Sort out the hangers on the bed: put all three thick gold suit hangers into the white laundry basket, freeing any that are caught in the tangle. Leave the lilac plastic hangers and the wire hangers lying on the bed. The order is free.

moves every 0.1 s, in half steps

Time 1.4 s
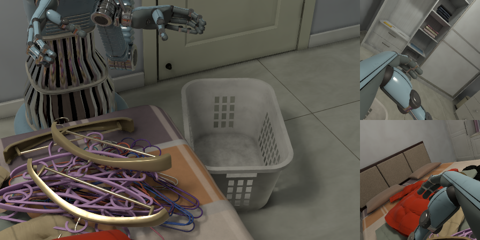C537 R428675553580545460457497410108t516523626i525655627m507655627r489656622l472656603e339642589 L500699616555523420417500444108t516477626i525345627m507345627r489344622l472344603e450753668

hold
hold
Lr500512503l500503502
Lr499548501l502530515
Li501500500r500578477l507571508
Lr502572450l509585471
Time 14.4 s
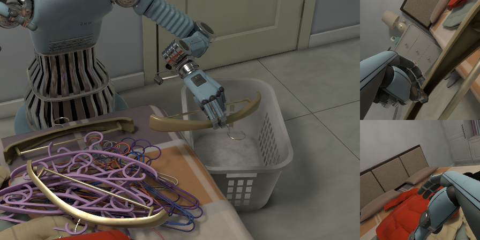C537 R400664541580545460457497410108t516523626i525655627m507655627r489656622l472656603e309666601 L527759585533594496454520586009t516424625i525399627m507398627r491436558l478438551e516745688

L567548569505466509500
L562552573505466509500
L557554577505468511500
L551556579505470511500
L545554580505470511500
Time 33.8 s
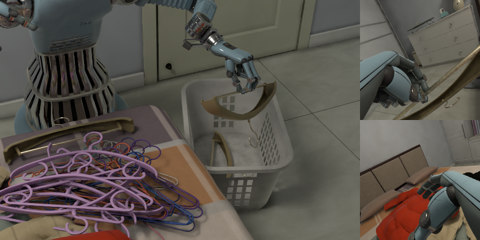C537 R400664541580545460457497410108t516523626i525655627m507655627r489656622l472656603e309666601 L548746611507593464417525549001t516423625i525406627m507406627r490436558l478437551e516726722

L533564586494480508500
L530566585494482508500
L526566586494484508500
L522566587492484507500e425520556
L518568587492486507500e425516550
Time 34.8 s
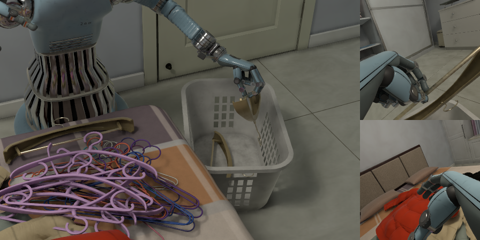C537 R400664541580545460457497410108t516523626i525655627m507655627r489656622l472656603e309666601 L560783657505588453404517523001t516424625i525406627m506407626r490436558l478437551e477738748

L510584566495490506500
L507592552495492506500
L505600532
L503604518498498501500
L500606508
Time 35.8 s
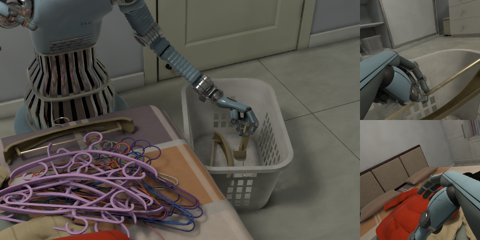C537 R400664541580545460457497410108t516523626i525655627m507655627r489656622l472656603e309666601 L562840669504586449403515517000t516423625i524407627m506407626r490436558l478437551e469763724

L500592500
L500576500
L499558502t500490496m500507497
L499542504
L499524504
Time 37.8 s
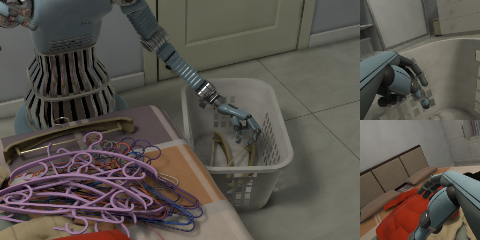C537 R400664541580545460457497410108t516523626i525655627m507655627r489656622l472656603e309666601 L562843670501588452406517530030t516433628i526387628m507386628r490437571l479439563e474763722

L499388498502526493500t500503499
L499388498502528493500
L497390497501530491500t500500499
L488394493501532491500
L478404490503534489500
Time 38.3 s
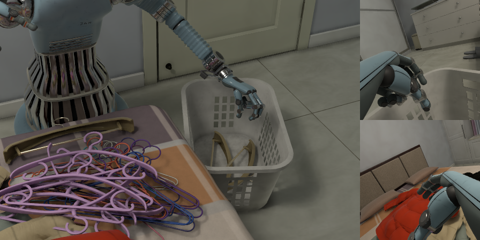C537 R400664541580545460457497410108t516523626i525655627m507655627r489656622l472656603e309666601 L560813669496590456419522554037t516438627i526384627m507383627r490437571l479439563e481741744

L469422487500536487500
L464440484500538487500
L457458482500538487500
L450470480498536488500
L446476479498536488500
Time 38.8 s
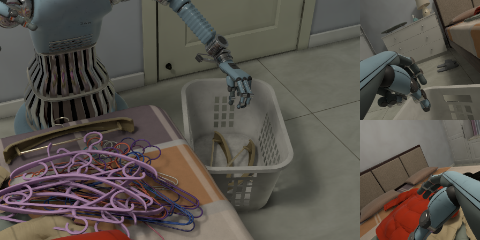C537 R400664541580545460457497410108t516523626i525655627m507655627r489656622l472656603e309666601 L549798665492591460445530578038t516438627i526384627m507383627r490437571l479439563e485728750

L446480479498536488500
L445482477498536488500
L445482477500536487500e508492500
L446482479500536487500e506492500
L446480479498536488500e514488498
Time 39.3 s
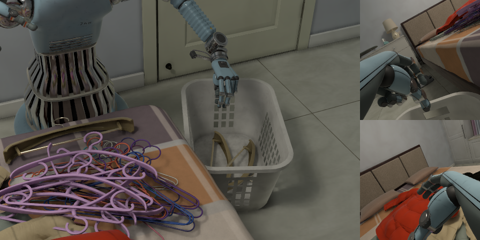C537 R400664541580545460457497410108t516523626i525655627m507655627r489656622l472656603e309666601 L533793659490592463478534591038t516438627i526384627m507383627r490437571l479439563e486725751

L446480479498536488500
L445480477500536487500
L445482477500536487500
L444482480498536488500
L444482480498536488500
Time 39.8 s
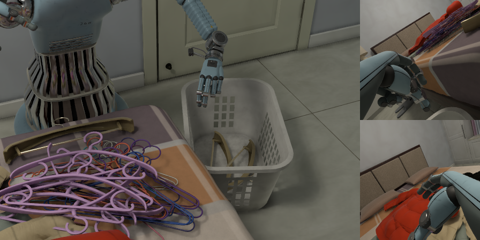C537 R400664541580545460457497410108t516523626i525655627m507655627r489656622l472656603e309666601 L518788653490593466515535592038t516438627i526384627m507383627r490437571l479439563e492720750

L445480477500536487500
L445480477500536487500
L446480479500536487500
L446480479498536488500
L443482478498536488500
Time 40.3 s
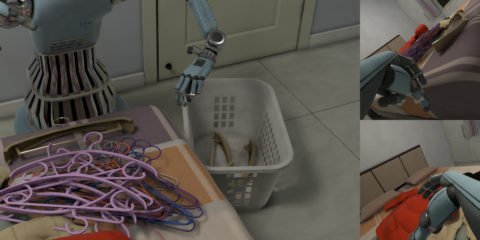C537 R400664541580545460457497410108t516523626i525655627m507655627r489656622l472656603e309666601 L503783647491595469549531581038t516438627i526384627m507383627r490437571l479439563e501713745

L443482478498536488500
L444482480498536488500
L444482480498534488500
L441484478498534488500
L441486478497536489500e536492460
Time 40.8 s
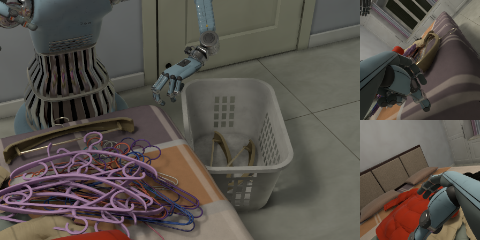C537 R400664541580545460457497410108t516523626i525655627m507655627r489656622l472656603e309666601 L487779641493595471577524559038t516438627i526384627m507383627r490437571l479439563e511707736

L443486478495536489500
L441486478495536489500
L439488477495536489500
L439488477495536491500
L441488478493536492500
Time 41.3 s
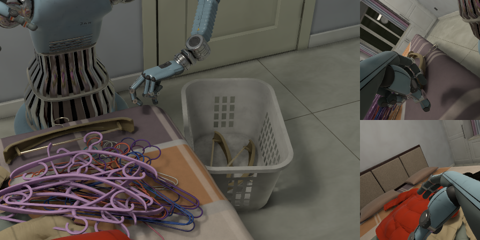C537 R400664541580545460457497410108t516523626i525655627m507655627r489656622l472656603e309666601 L470775634493595469595516528038t516438627i526384627m507383627r490437571l479439563e522705720

L441490478491536490500
L441492478491534490500
L439492477491534492500
L439492477491536492500
L439494477491536492500
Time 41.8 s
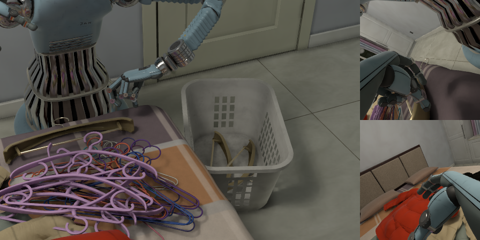C537 R400664541580545460457497410108t516523626i525655627m507655627r489656622l472656603e309666601 L454773628491593465600507494038t516438627i526384627m507383627r490437571l479439563e529710700

L437494477491536492500
L439494477491536492500
L439492477491536492500
L439492477491536492500
L439494477491536492500
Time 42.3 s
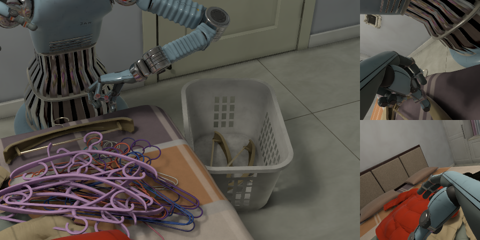C537 R400664541580545460457497410108t516523626i525655627m507655627r489656622l472656603e309666601 L437772622486591461592497460038t516438627i526384627m507383627r490437571l479439563e526728675

L439494477491536492500
L439492477491534492500
L439492479491534492500
L439494479491536492500
L436494476491536492500
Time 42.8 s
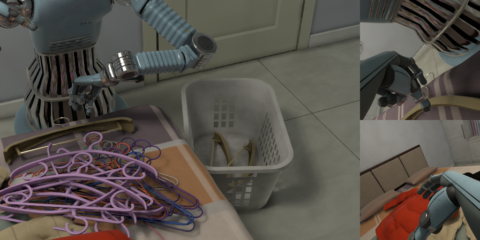C537 R400664541580545460457497410108t516523626i525655627m507655627r489656622l472656603e309666601 L420771615480589460572486432038t516438627i526384627m507383627r490437571l479439563e513736646

L431496473491534492500
L424500471489532493500
L425504473490528495500
L439504479495520497500
L460502485496512499500
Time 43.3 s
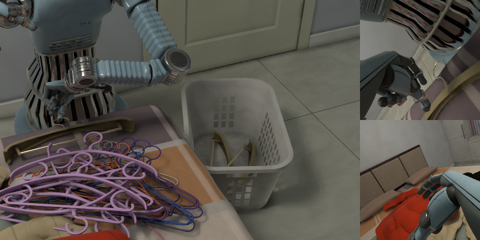C537 R400664541580545460457497410108t516523626i525655627m507655627r489656622l472656603e309666601 L400771608474588460549477416038t516438627i526384627m507383627r490437571l479439563e492735623

L483500493
L496500499
hold
L501500502500500500500
L502506499
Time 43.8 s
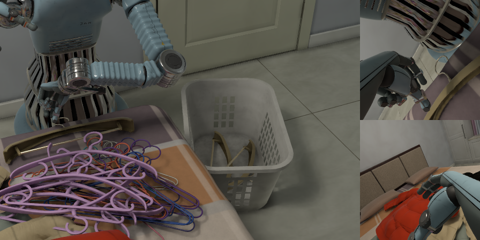C537 R400664541580545460457497410108t516523626i525655627m507655627r489656622l472656603e309666601 L398771607473587460548476416038t516438627i526384627m507383627r490437571l479439563e489735621

L504522499
L505538496
L506550494
L508552493
L506542492
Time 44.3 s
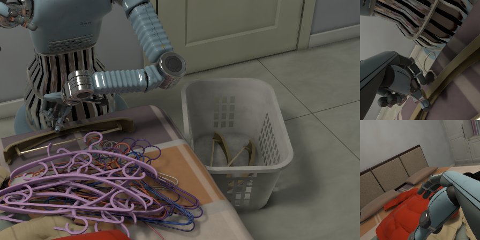C537 R400664541580545460457497410108t516523626i525655627m507655627r489656622l472656603e309666601 L400782605473587460548476415038t516438627i526384627m507383627r490437571l479439563e490739625

L505528494
hold
L503512495
L503512495i501498503
Li501497503
Lt500496499i501504502m500505500
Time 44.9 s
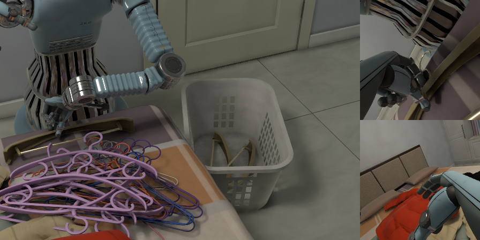C537 R400664541580545460457497410108t516523626i525655627m507655627r489656622l472656603e309666601 L400784605472588461548477415037t516438627i525386626m507383627r490437571l479439563e490740625

hold
Lt500496499m500505500
Lt500495502i500504502m500505501
Lt500495500i500504502m500505500
Lt500494499i500504502m500505500
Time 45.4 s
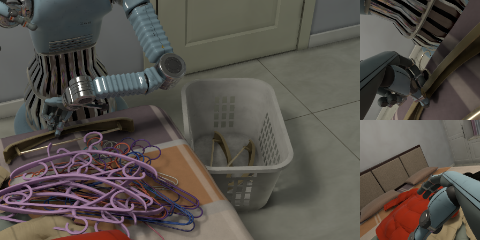C537 R400664541580545460457497410108t516523626i525655627m507655627r489656622l472656603e309666601 L400784605472588460548477415022t516430628i525393626m507392627r490437571l479439563e489741625

Lt500498500i501503501m500505500
Lt500501501i501503501m500505500
Li501498501m500505500
Lm500505500
Lt500499500i500500501m500500499
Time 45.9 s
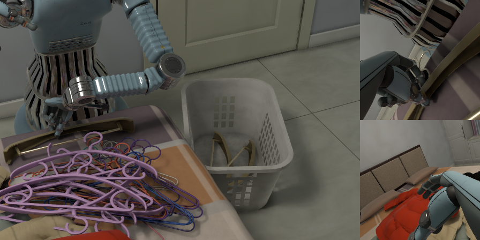C537 R400664541580545460457497410108t516523626i525655627m507655627r489656622l472656603e309666601 L400785605472587460548476415017t516430628i525395626m507399627r490437571l479439563e489741625

Lt501492498i500504501m500502499r500500497l501500498
Lt501486496i499507500m500505498r500500496l501500496
Lt501485495i499507499m499508497
L503498497r500500496l501500496
L504480499t501488495i499508500m499508498r500500496l501500497
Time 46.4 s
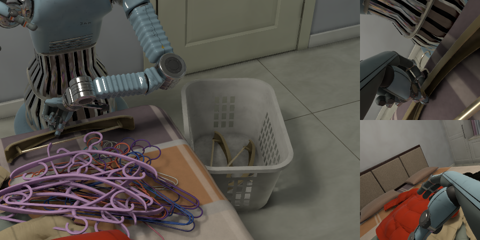C537 R400664541580545460457497410108t516523626i525655627m507655627r489656622l472656603e309666601 L400785605473588460548476415011t517425627i525397626m506399626r491437567l479439558e490741625

L505452503i499508499r500500496l501500497
L506426506t500491496m500508498r499500496l500500497
L508420506r499500496l500500497
L507434504t500490496r499500496l500500497
L503456503r500499497l500499497
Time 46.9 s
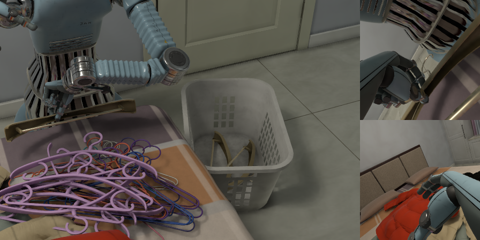C537 R400664541580545460457497410108t516523626i525655627m507655627r489656622l472656603e309666601 L402768606473587459548475416010t516425626i525397627m506399627r490438561l479439553e492733622

L501480502
hold
Lr499498499
hold
L506498498500498500500
L520490496499490498500
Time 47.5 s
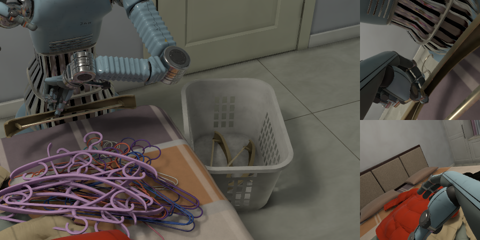C537 R400664541580545460457497410108t516523626i525655627m507655627r489656622l472656603e309666601 L402765606473587460548476416010t516425626i525397627m506399627r490436558l478438552e493732621

L538482493499482498500
L555474488499474498500
L568470483499468498500
L577468485501464496500
L582468488501464496500
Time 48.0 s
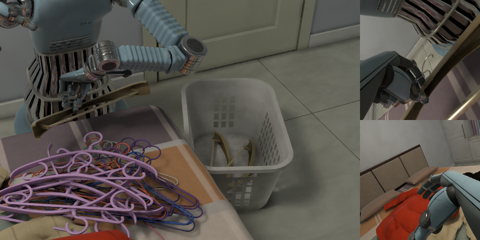C537 R400664541580545460457497410108t516523626i525655627m507655627r489656622l472656603e309666601 L419759602486588454568474431010t516425626i525397627m506399627r490436558l478438552e507727631

L587472490499464496500
L593476497499462496500
L598482506501464496500
L602488511501466496500
L602494519498468494500t500491496i499508497r500499499
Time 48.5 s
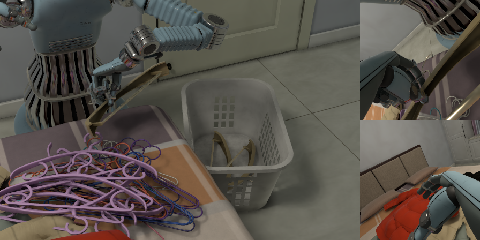C537 R400664541580545460457497410108t516523626i525655627m507655627r489656622l472656603e309666601 L446753602505588452586472458010t516425626i525397627m506399627r490436558l478438552e525718654

L600498526498470494500
L600504532500474494500
L599510537500476494500
L596514542498478494500
L593518545498480494500
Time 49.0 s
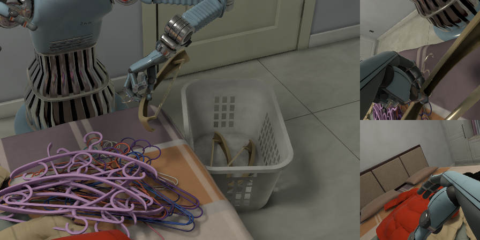C537 R400664541580545460457497410108t516523626i525655627m507655627r489656622l472656603e309666601 L474754611521586454593468481010t516425626i525398626m506399627r490435558l478438551e532699686

L587518547501484496500e472338565
L585518545503486495500e453314525
L591518543501482491500e447350504
L598518546500480492500e457408511
L597520550498482494500
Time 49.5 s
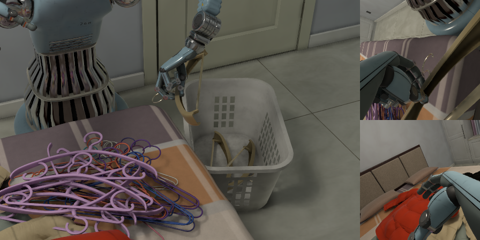C537 R400664541580545460457497410108t516523626i525655627m507655627r489656622l472656603e309666601 L499760623532585458593464497010t516425626i525398626m506399627r490435558l478438551e522661695

L593522551500482494500
L589528550500482492500
L585536552500482492500
L579544553500482492500
L571554554500482492500
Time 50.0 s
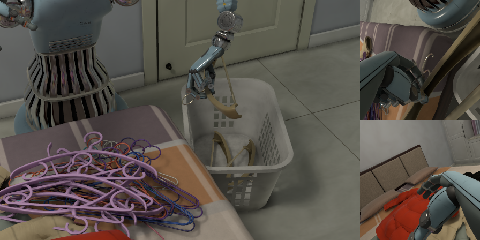C537 R400664541580545460457497410108t516523626i525655627m507655627r489656622l472656603e309666601 L524769637543582464590459514010t516425626i525398626m506399627r490435558l478438551e519659700

L561564555500482492500
L552574553501482489500
L541582552501484489500t500491497m500508497
L530588551501486489500
L523592549499486490500
